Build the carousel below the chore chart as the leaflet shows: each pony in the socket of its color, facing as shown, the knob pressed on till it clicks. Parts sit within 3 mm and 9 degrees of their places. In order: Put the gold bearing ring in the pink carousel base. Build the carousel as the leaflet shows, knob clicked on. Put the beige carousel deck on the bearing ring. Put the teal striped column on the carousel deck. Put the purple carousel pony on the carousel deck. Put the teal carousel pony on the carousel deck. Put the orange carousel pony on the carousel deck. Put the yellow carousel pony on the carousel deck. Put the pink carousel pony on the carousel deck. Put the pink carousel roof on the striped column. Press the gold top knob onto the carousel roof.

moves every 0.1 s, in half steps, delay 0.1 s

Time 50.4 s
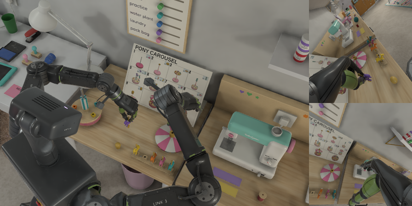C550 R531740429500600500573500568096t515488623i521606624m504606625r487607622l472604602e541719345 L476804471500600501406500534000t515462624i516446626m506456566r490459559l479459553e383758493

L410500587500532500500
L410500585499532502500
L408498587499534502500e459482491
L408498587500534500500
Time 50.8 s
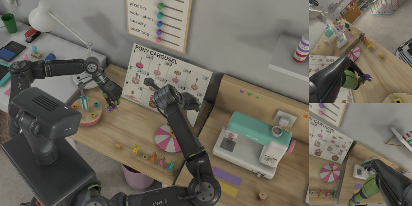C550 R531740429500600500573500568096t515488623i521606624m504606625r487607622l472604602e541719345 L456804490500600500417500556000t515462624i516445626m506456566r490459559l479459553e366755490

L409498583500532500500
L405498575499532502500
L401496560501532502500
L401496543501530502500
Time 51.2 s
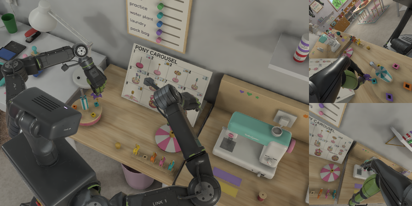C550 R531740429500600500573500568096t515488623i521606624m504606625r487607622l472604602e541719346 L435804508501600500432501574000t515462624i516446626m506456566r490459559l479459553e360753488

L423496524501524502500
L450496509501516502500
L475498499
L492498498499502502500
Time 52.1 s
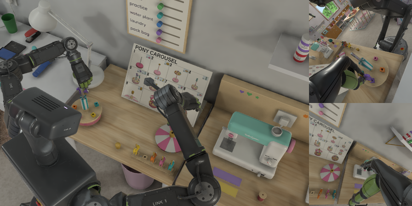C550 R531740429500600500573500568096t515488623i521606624m504606625r487607622l472604602e541719345 L420803513500600500444500583000t515462624i516445626m506456566r490459559l479459553e355751486

L502498494
L501498496
hold
hold
L500502500496500499500
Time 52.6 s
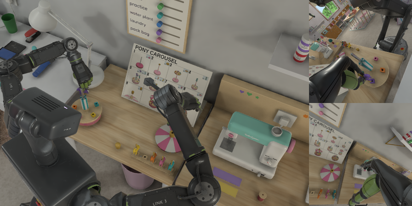C550 R531740429500600500573500568096t515488623i521606624m504606625r487607622l472604602e541719345 L420804513500600500445500583000t515462624i516445626m506456566r490459559l479459553e355751486

L502508501492500500500
L502510501492500500500
L499508502492500500500
hold
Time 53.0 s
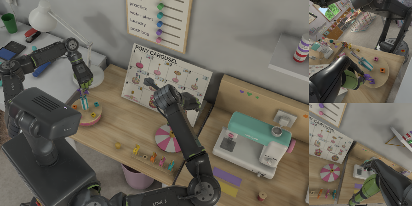C550 R531740429500600500573500568096t515488623i521606624m504606625r487607622l472604602e541719345 L420805513501600495444504583000t515462624i516445626m506456566r490459559l479459553e357752487

hold
hold
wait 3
L500496500
hold
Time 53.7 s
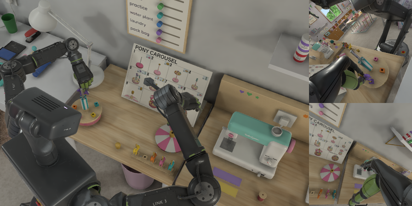C550 R531740429500600500573500568096t515488623i521606624m504606625r487607622l472604602e541719345 L420806514500600493444506583000t515462624i516445626m506456566r490459559l479459553e358753487

hold
hold
L501498496
L500500494
L500502494
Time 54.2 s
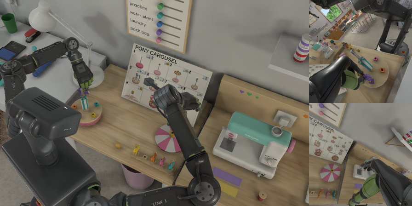C550 R531740429500600500573500568096t515488623i521606624m504606625r487607622l472604602e541719345 L420806514501600493444506583000t515462624i516445626m506456566r490459559l479459553e358753487

L499502496
L501502498
hold
L501500498
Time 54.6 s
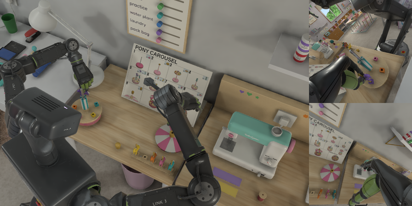C550 R531740429500600500573500568096t515488623i521606624m504606625r487607622l472604602e541719345 L420807513500600493444506583000t515462624i516445626m506456566r490459559l479459553e358753487

L499500496
L499502496
L501504498
L501506498
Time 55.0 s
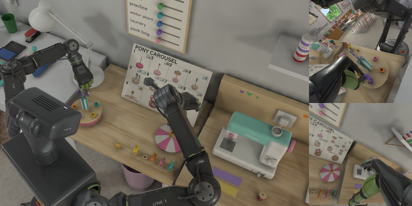C550 R531740429500600500573500568096t515488623i521606624m504606625r487607622l472604602e541719345 L420808513500600493444506583000t515462624i516445626m506456566r490459559l479459553e358753487

L501506498
L499504498
L499504498
L499504498
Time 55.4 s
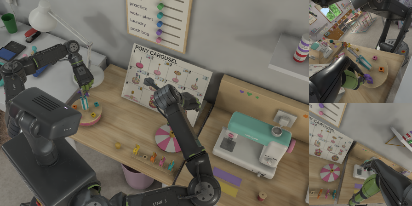C550 R531740429500600500573500568096t515488623i521606624m504606625r487607622l472604602e541719345 L420810513500600493444506583000t515462624i516445626m506456566r490459559l479459553e358754487

hold
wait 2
Lt500497499i500503499
Lt500501500i500501500
Lt500502500i500498500
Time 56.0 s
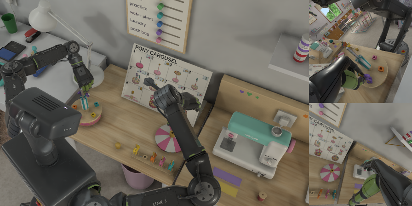C550 R531740429500600500573500568096t515488623i521606624m504606625r487607622l472604602e541719345 L420810513500600493444506583000t515462624i516445626m506456566r490459559l479459553e358754487

Lt500504500i500496500
Lt500506500i499492500m500500502r500500502l500501501
Li499493500r500501504l500501504
Lt500503500i499496500m500500502r500501504l500501504
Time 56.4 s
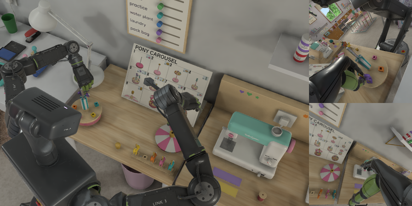C550 R531740429500600500573500568096t515488623i521606624m504606625r487607622l472604602e541719345 L420810513500600493444506583002t515466624i516442626m506456566r490459559l479459554e358754487

Lm500500502r500500504l500501504
L501488496502500501500m500500502r500500502e501492502
L501470496503500503500m500500502r500500502e498484501
L501452496505500504500m500500502r500500502l501500501
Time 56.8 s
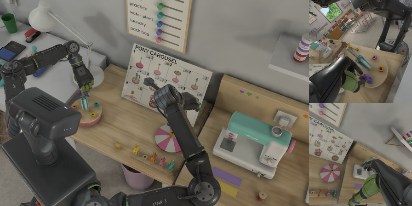C550 R531740429500600500573500568096t515488623i521606624m504606625r487607622l472604602e541719345 L420810513500600493444506583007t515469624i515438626m506456569r490460564l478461558e358754487

L501444496505500504500m500500502
L515450483505496504500m500500502
L538470461503488503500m500500502
L563486438504482501500m500500502
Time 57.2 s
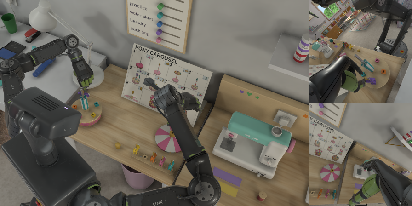C550 R531740429500600500573500568096t515488623i521606624m504606625r487607622l472604602e541719345 L421800512498600497443501582007t515469624i515438626m507456572r490460566l479461559e357750487

L581498423502476501500
L590504413501474498500m500500502
L591506411501474498500e519508507
L591506411501472498500e530504512
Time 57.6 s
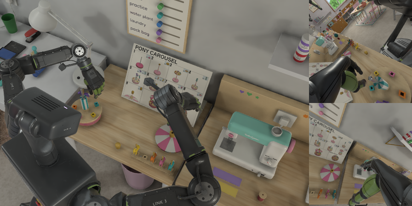C550 R531740429500600500573500568096t515488623i521606624m504606625r487607622l472604602e541719345 L438799497497600499431499572007t515469624i515438626m507456574r490460566l479461559e358751487

L593504411501472498500e544512514
L593504411501474498500e556520515
L593506411501474498500e568516517
L591508411501472498500
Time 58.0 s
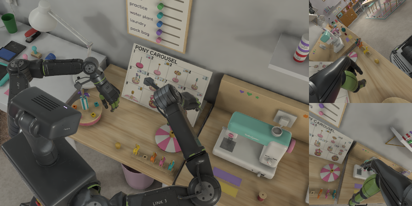C550 R531740429500600500573500568096t515488623i521606624m504606625r487607622l472604602e541719346 L458800478498600499417499556007t515469624i515438626m507456575r490460566l479461559e367753490

L591506409501472498500
L593506409501474498500
L593506411502474499500
L590506413502472499500
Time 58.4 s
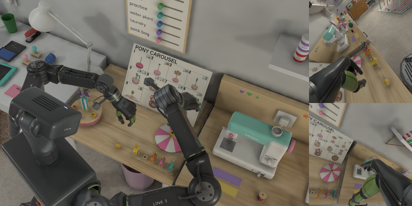C550 R531740429500600500573500568096t515488623i521606624m504606625r487607622l472604602e541719346 L481802457498600498407499536007t515469624i515438626m507456575r490460566l479461559e393759493

L590506413502472499500
L592506413502474499500e627516467
L592506413502474499500e627514454
L590506415502472499500e622516442
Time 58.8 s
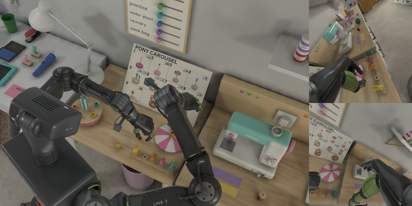C550 R531740429500600500573500568096t515488623i521606624m504606625r487607622l472604602e541719346 L499804440499600499402499520007t515469624i515438626m507456575r490460566l479461559e413762488

L582506419502474499500e609514435
L568504434502480499500e587508439
L548504455501486498500
L525502476501490498500
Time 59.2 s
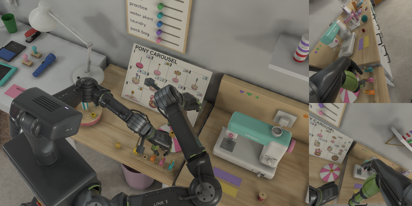C550 R531740428500600500573500568096t515488623i521606624m504606625r487607622l472604602e541719345 L517805423499600500400499502007t515469624i515438626m507456575r490460566l479461559e436765475

L507500491
hold
hold
L498498499
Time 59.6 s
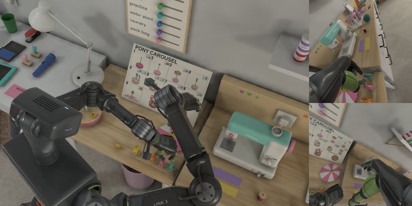C550 R531740428500600500573500568096t515488623i521606624m504606625r487607622l472604602e541719346 L521806420500600500400500497007t515469624i515438626m507456575r490460566l479461559e440765472

L504502501
L515512506
L524524511
L528534512500502500500
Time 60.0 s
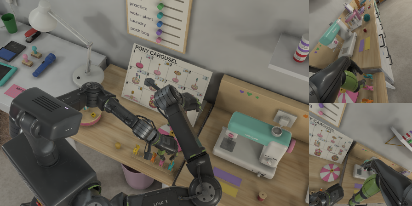C550 R531740428500600500573500568096t515488623i521606624m504606625r487607622l472604602e541719345 L522807421500600500400500497007t515469624i515438626m507456575r490460566l479461559e441766471

L523538508
L509542505
L502540501
L498532499
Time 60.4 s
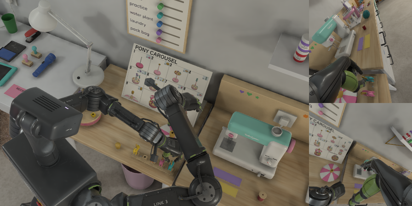C550 R531740428500600500573500568096t515488623i521606624m504606625r487607622l472604602e541719345 L527816422499600500400499498007t515469624i515438626m507456575r490460566l479461559e442770468

L496522499
hold
hold
hold
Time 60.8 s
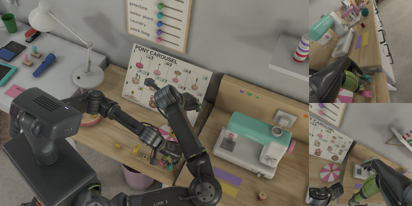C550 R531740428500600500573500568096t515488623i521606624m504606625r487607622l472604602e541719345 L527821422500600500400500498007t515469624i515438626m507456575r490460566l479461559e441773468

hold
hold
L495498503
hold
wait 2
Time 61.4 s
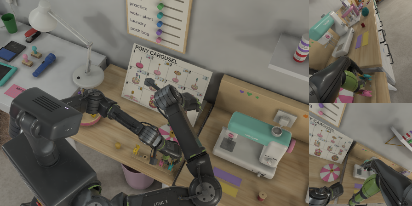C550 R531740428500600500573500568096t515488623i521606624m504606625r487607622l472604602e541719345 L527821423500600500400500498007t515469624i515438626m507456575r490460566l479461559e441773468

L499498498t500496500i501505500
hold
L499498498t500496500i501506500
Lt500496500i501506500
Lt499496500i500505500
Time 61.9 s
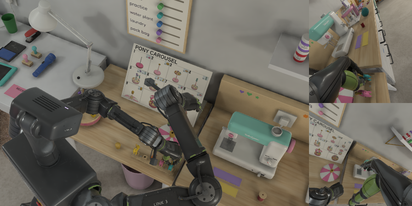C550 R531740428500600500573500568096t515488623i521606624m504606625r487607622l472604602e541719345 L527821422500600500400500498000t515465624i516443626m507456575r490460566l479461559e441773468

Lt500496500i501506499
Lt500499500i500503499
Lt501495498i501507498m500500498r500500498l500500499
Lt501494498m500500497r500500497l500500497
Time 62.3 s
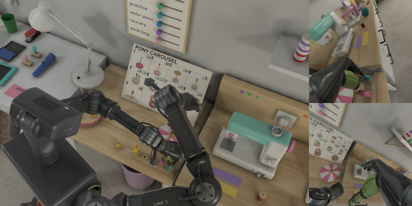C550 R531740428500600500573500568096t515488623i521606624m504606625r487607622l472604602e541719345 L527821422500600500400500498000t515464625i516446626m507456574r490460566l479461559e441773468

Lt501493498i501507498
Lm500500497r500500497
Lm500500497r500500497l500500498
Lm500500497l500500498
hold
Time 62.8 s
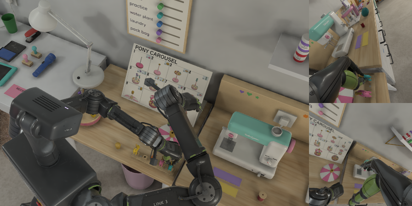C550 R531740428500600500573500568096t515488623i521606624m504606625r487607622l472604602e541719345 L527821422500600500400500498000t515463624i516447626m507456570r491460562l479461556e441773468

Lm500500497r499499498l500499498
L498494499
L498480499e505484505
L498466501
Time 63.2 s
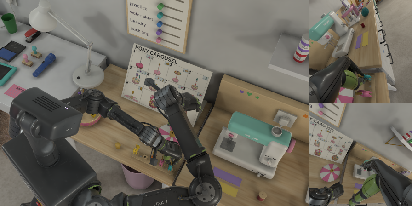C550 R531740428500600500573500568096t515488623i521606624m504606625r487607622l472604602e541719345 L527821422500600500400500498000t515463624i516447626m507456567r490459559l478460554e441773468

L497458510500504500500
L495456519500510500500
L492470545500522500500
L487486571500536500500
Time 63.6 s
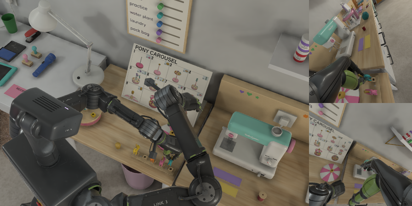C550 R531740428500600500573500568096t515488623i521606624m504606625r487607622l472604602e541719346 L527812425500600500400500504000t515463624i516447626m507456566r490459559l478460553e441767470

L468492587500548500500
L446492591498558499500
L425490583499560498500
L409488575501560498500
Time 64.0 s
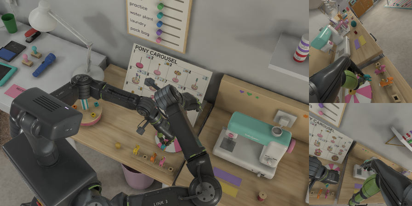C550 R531740429500600500573500568096t515488623i521606624m504606625r487607622l472604602e541719346 L519811444500600500409500541000t515463624i516447626m507456566r490459559l478460553e429764481

L402490571500562500500
L400490570499562502500
L400492570499562502500e443492520
L400492568499562502500e450488515
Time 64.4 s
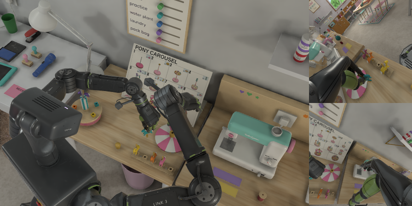C550 R531740429500600500573500568096t515488623i521606624m504606625r487607622l472604602e541719345 L498808460501600501436500577000t515463624i516447626m507456566r490459559l478460553e412764488

L400490570499562502500e459490512
L400492570499562502500e466490509
L400492568499562502500e473490507
L400490568501562502500e475482508
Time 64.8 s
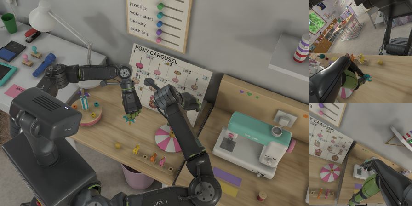C550 R531740429500600500573500568096t515488623i521606624m504606625r487607622l472604602e541719345 L476807475502600500477501597000t515463624i516447626m507456566r490459559l478460553e401761491

L400492570501562502500
L402492571501562504500
L401490572501562504500e478470506
L404490569501560502500e476448510
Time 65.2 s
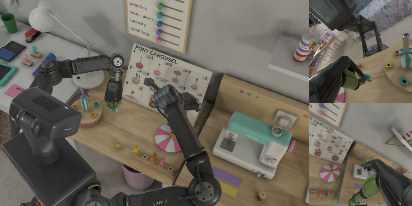C550 R531740429500600500573500568096t515488623i521606624m504606625r487607622l472604602e541719345 L452805492501600499528500596000t515463624i516447626m507456566r490459559l478460553e393756493

L414490565501556502500e479450507
L429492555501546504500e488456505
L450494540503532503500e493466504
L468496525503520503500e494480500
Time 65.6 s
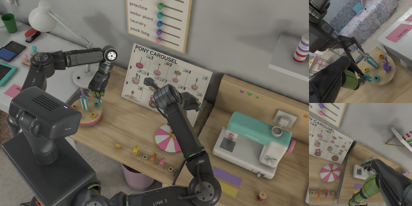C550 R531740429500600500573500568096t515488623i521606624m504606625r487607622l472604602e541719345 L438804504501600499557500582000t515463624i516447626m507456566r490459559l478460553e389747494

L484496512501512502500e504486501
hold
L501498498
hold
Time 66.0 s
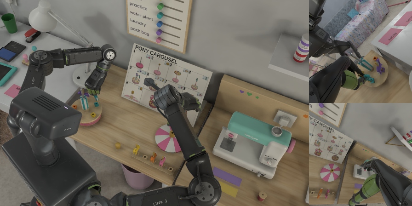C550 R531740429500600500573500568096t515488623i521606624m504606625r487607622l472604602e541719345 L435804506500600499563501578000t515463624i516447626m507456566r490459559l478460553e388744495

hold
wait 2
L501498496
hold
hold
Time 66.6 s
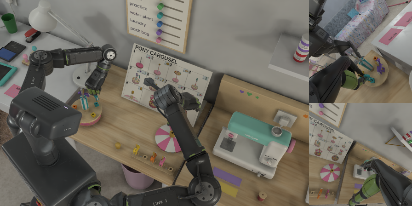C550 R531740429500600500573500568096t515488623i521606624m504606625r487607622l472604602e541719345 L435803506500600499563501578000t515463624i516447626m507456566r490459559l478460553e388744495

hold
L499502496499498504500
L499508496498498508500e518498501
L501510496498500508500e519492499
L501506498500500506500
